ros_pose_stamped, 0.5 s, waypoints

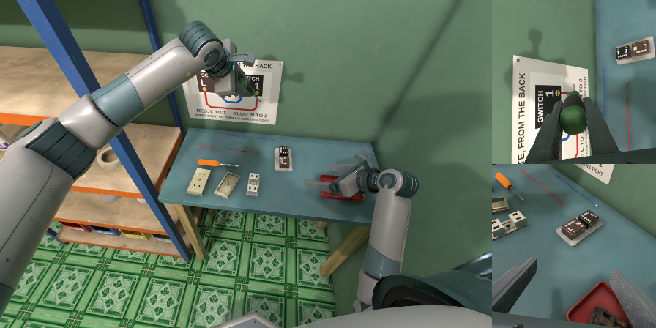R 515 -417 98, 71 23 -66, 31 -95 0, 110. L 739 -211 344, 47 -51 -72, -75 20 -63, 29. Base. Head -17 49. Camera 129 -25 724, 62 -19 -76, -29 -96 0
right_pose: {position: {x: 0.5148, y: -0.4167, z: 0.0980}, orientation: {x: -0.900, y: -0.143, z: -0.406, w: 0.066}}
right_gripper: {position: 0.1099}
left_pose: {position: {x: 0.7395, y: -0.2108, z: 0.3441}, orientation: {x: -0.511, y: 0.773, z: -0.370, w: 0.061}}
left_gripper: {position: 0.0287}
base: {forward: 0.0000, left: 0.0000, turn_left: 0.000}
head: {pan: -0.298, tilt: 0.860}

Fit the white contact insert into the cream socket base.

right_pose: {position: {x: 0.5813, y: -0.2621, z: 0.0972}, orientation: {x: -0.807, y: -0.419, z: -0.368, w: 0.194}}
left_pose: {position: {x: 0.7394, y: -0.2107, z: 0.3445}, orientation: {x: -0.511, y: 0.773, z: -0.370, w: 0.061}}
left_gripper: {position: 0.0188}
